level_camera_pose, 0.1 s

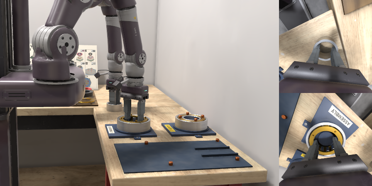R -9 332 1222, 1 100 0, -84 1 55, 48. L -104 359 1544, 0 100 0, 36 0 93, 38. Base. Camera 390, 1 19 98, 100 -4 0
R498583556501600500416501555048 L474590636500600500536500593038 B500500500

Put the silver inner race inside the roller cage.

R498580556 L474588636500600499536501593047
